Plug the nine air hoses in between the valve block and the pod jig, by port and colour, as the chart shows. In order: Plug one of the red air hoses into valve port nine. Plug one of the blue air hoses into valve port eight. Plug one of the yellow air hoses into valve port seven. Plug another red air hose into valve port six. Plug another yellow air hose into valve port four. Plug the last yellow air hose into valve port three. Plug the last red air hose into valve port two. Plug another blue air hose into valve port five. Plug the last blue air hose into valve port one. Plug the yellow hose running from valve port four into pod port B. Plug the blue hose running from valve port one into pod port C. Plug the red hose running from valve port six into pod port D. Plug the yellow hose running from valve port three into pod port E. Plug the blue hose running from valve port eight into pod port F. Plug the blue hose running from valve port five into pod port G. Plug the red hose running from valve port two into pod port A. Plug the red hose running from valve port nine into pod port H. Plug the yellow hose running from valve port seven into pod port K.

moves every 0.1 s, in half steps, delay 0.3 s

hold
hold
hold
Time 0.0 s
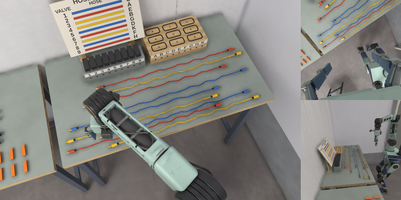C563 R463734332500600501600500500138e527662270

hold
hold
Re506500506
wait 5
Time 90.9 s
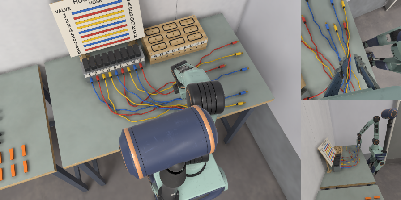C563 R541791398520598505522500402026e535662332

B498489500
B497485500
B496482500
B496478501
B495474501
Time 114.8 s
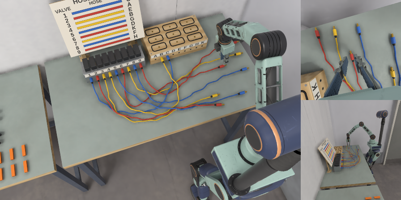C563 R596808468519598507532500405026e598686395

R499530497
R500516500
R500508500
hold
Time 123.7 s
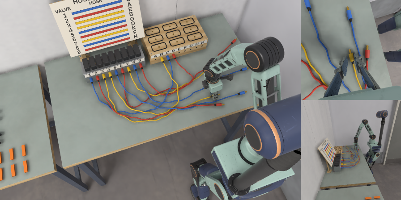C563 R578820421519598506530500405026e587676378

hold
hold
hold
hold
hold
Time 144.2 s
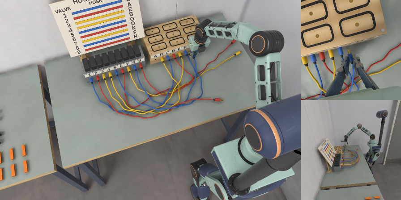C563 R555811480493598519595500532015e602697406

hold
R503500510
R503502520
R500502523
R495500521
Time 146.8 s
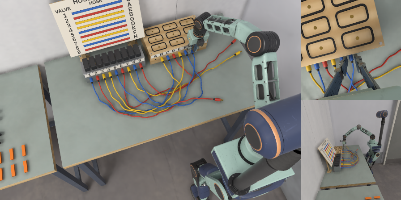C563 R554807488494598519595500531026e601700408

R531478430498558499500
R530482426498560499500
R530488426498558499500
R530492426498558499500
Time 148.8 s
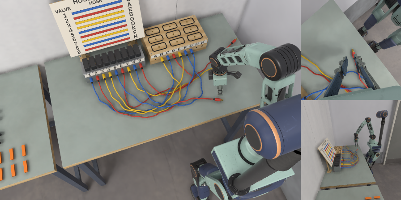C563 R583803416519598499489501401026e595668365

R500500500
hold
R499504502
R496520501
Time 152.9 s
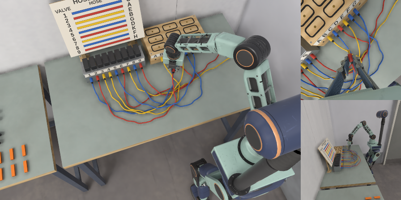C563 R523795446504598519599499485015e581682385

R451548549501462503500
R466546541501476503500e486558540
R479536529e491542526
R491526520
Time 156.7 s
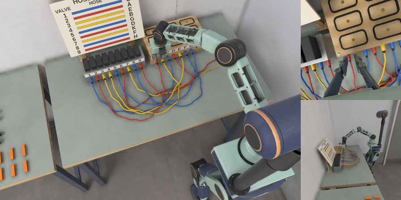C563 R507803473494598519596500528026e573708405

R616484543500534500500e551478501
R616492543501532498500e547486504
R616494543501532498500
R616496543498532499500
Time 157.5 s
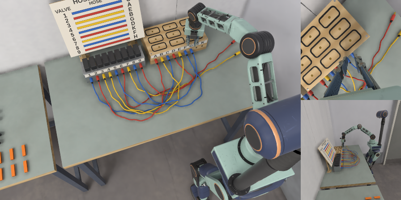C563 R555795490503598519598500481026e594698405

R618508544500532500500
R618510544501534498500e541530523
R616512543501534498500
R614518542500532500500
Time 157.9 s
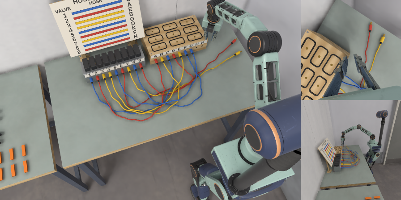C563 R581796500508598518591500458026e602700408

R611522539500530500500
R594526535501524498500
R569528526501516498500
R537526515
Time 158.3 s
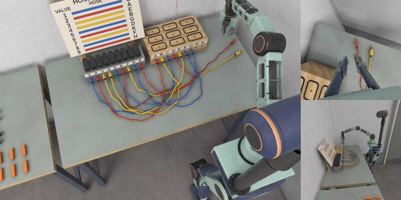C563 R606799509512598515577500436026e611708414

R519520507503502499500
R506508502
hold
hold
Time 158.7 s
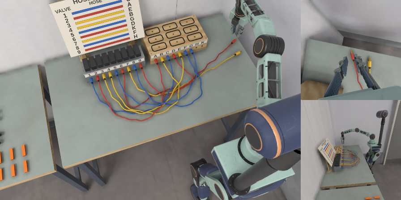C563 R619804514514598513570500429026e615719418

hold
hold
R496520494
R493540489
R493552489
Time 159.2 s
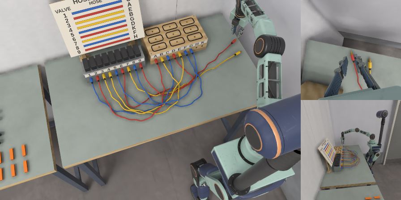C563 R620805514514598514570500429026e615719418

R494552492
R498546495
R499530497
R501518498
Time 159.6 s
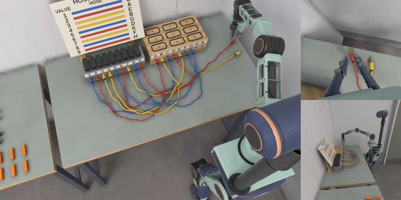C563 R619813512514598514570500429026e615719418

R500508500
hold
hold
R500504500500500500490
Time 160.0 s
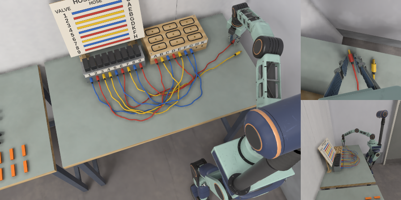C563 R618819511514598514570500429026e615721419

R500502500500500500490
R502502501500500500490
R502502501500500500484
hold
hold
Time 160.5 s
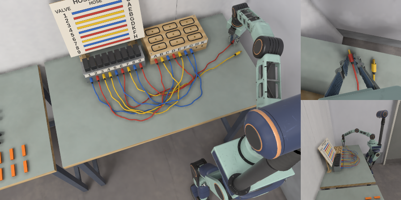C563 R618819511514598514570500429016e615721419

hold
hold
hold
hold
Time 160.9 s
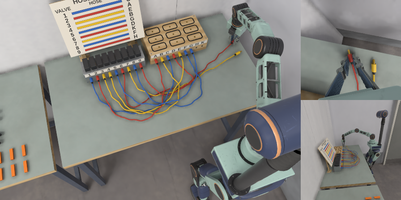C563 R618819511514598514570500429015e615721419

R498474499500494500500
R493444495500484500500
R478410484500470500500e513436470
R461398467500456500500
R439406451498450499500
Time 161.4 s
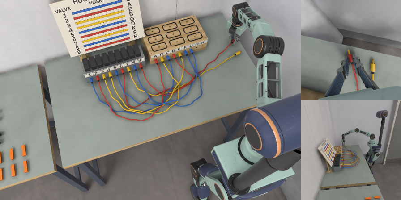C563 R618816511514598515573500431015e615720419

R420426438497450501500
R408454431497450501500
R399476426497448501500
R396502429497450501500e492464469
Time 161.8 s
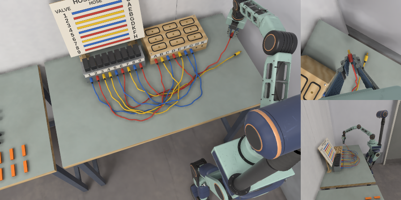C563 R605794501508598519593500463015e617698406

R394520435497450501500e490480481
R396542446497450501500e485500499
R400558458500452500500e483516517
R424568482500462500500e483530530
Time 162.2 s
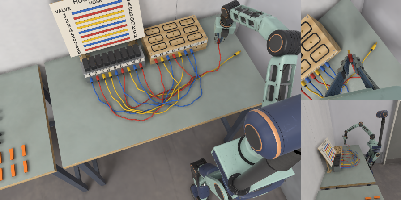C563 R586793488501598520600500496015e615689399

R449564501499474502500
R471550511499486502500
R486532514
R495516509
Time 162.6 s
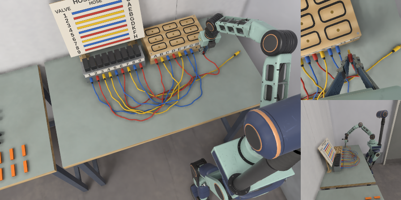C563 R567805481496598519596499528015e611692402

R499508504
hold
hold
R504498512
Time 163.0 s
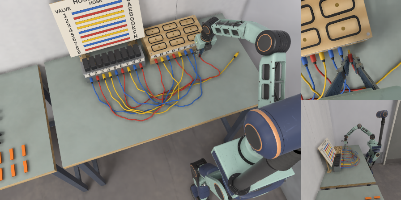C563 R564812483494598519595500531015e609698407

R505500523
R500502523
R495500520
R492498523
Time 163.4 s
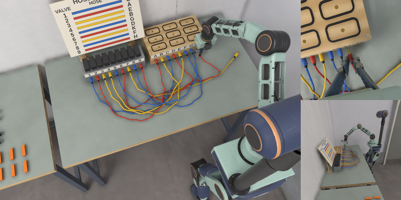C563 R564811485494598519595499531015e609698407

R491500525
R489500530
R489500530
R490500528
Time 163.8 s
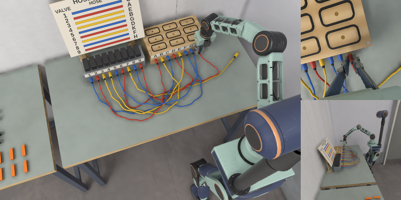C563 R564811489495598518595500531015e608702410

hold
R498500506
R502500494
R503498492
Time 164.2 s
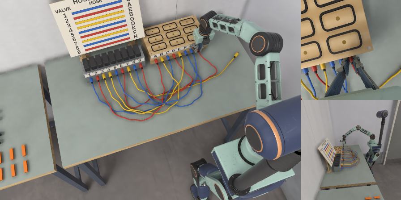C563 R563812492495598517595499531015e606706412

hold
hold
hold
R501498498499500502511
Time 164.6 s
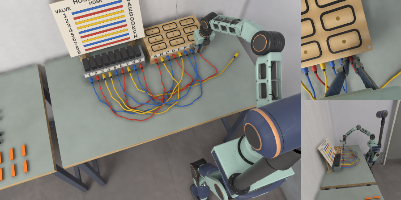C563 R563812491494598519595500531014e607703411

R500498500
R500498500500500500500
R499496502
R500478500
R503458497500502500500
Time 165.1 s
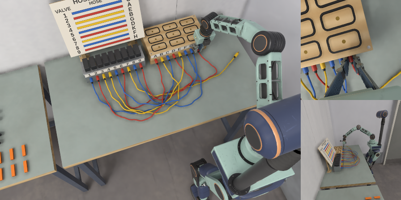C563 R563812491493598519595500531021e607704411

R519446494500514500500
R539442497500528500500
R568448499498540499500
R592464497498548499500e526470475
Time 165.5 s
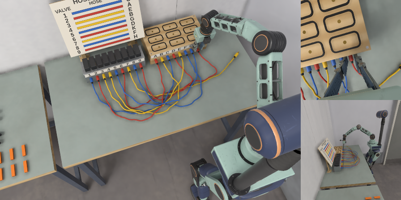C563 R563807491494598519595500531026e607701409

R604480499500550500500e531474477
R609488496500552500500e526480480
R608498495498552499500e522488486
R605508497498552499500
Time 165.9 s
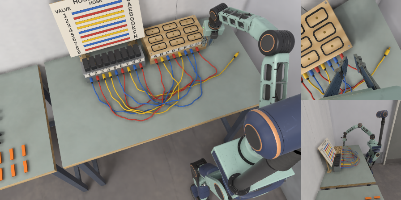C563 R577796490499598520600500503026e611693403

R605518497499550497500
R599524497501548498500
R582532497501542498500
R556536497500530500500
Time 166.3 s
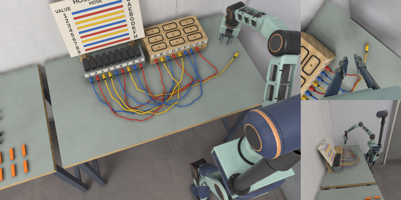C563 R600795490506598518593501464026e616690400

R530532500500516500500
R513520500
R503510499
hold
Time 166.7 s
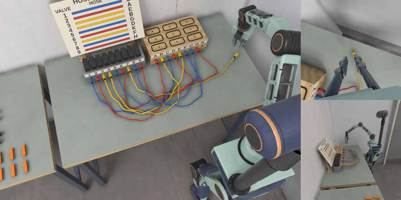C563 R618802489512598516579500438026e619692401

R500500500
hold
R498502499
R498520493
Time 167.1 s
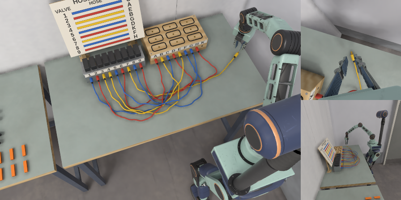C563 R620805489512598516577500436026e619693402

R496538488498498499500
R496552486498496499500
R495552490501496498500
R496544492e504514512
R497530497e507512509
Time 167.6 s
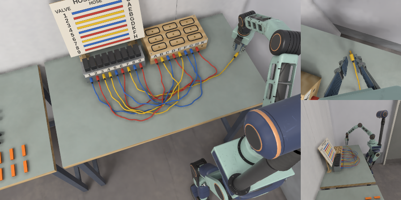C563 R619810487512598515578500437026e619694403

R501516498e503506503
R499508497e499504502
R500502500
hold
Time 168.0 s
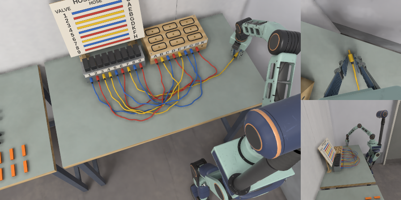C563 R619819486513598515578499438026e619697406

hold
R500502500500500500475
hold
hold
hold
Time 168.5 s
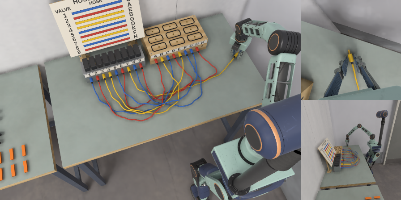C563 R618819486513598515579500438026e619698406

hold
hold
hold
hold
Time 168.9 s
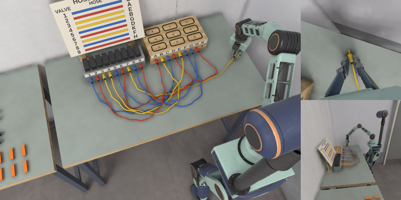C563 R618819486513598515579500438015e619698406

R496474499500492500500
R488446498499482502500
R471416492499468502500
R455402488500454500500
R430408482500448500500
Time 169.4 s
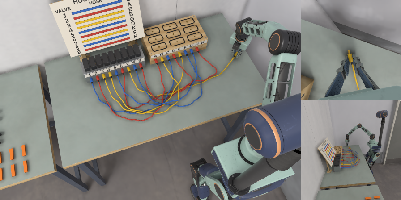C563 R618816486512598516581500442015e619697405

R410430479499446502500
R395464480497446501500
R386496485498446499500
R389534497500446500500
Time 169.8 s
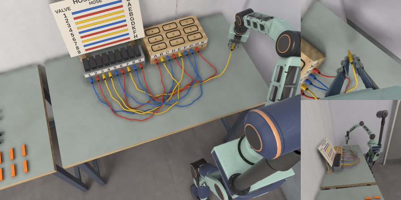C563 R606797482506598520596500472015e620686395

R399558509499450502500e490544547
R427564521499458502500
R455558526501470503500
R475544523501484503500
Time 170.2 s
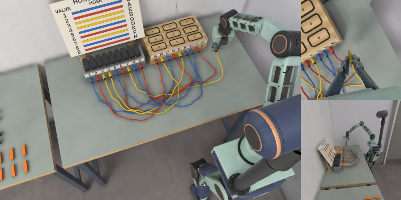C563 R579800481498598519599499517015e616689399

R490530518
R497516509502500501500
R499506504
hold
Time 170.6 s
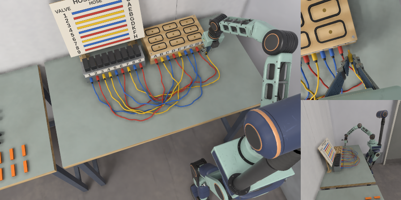C563 R573810485494598518595500531015e615697406

hold
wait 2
R502500511
R505502523
R501502526
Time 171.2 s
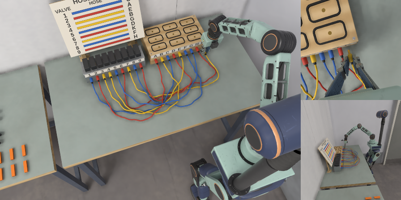C563 R573811486494598519595500531015e614698407

R495500521
R491500520
R491500525
R491500531
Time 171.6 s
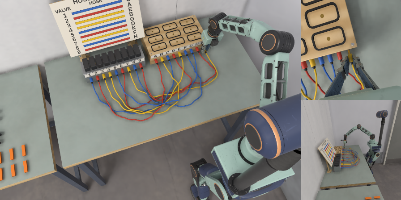C563 R573811491494598519595500531015e614701409

R491500531
R489500530
R492500523
R497500508
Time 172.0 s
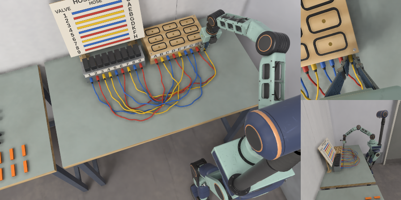C563 R572811493495598517595500531015e612705412

R501500496
R503500492
R502498494
hold
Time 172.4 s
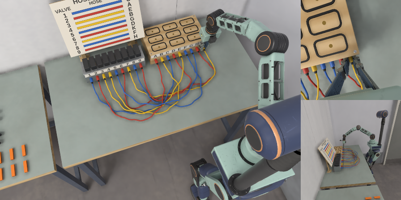C563 R571812494494598518595500531015e611706412

hold
R501498498500500500511
R499498502
hold
R500496500
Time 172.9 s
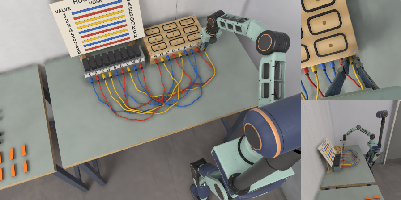C563 R571812494494598519595500531015e612704411

R501480498
R502458494
R504434489
R508416477e516454465
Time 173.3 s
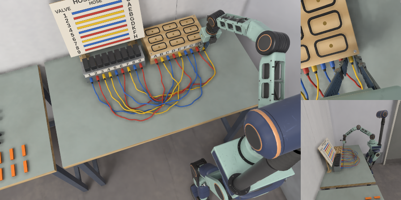C563 R571811494494598519595500531026e612704411

R515408452
R526410426
R531424405
R534440397
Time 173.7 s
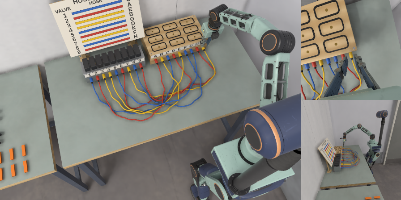C563 R572798492494598519595500531026e614697406

R530460409
R525474424
R515486450
R510494472
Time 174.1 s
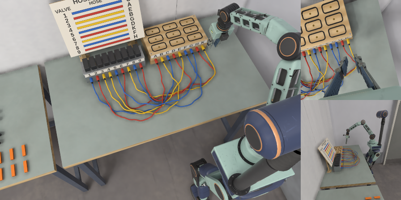C563 R578781473494598520595500531026e619679387

R504500489
R501500498
hold
hold
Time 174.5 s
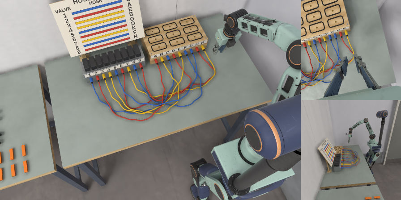C563 R582778461494598520595500531026e619672375

hold
hold
hold
hold
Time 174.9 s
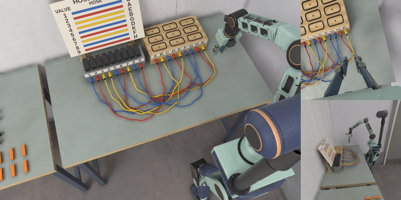C563 R582778461494598519595500531026e619672375

hold
hold
hold
hold
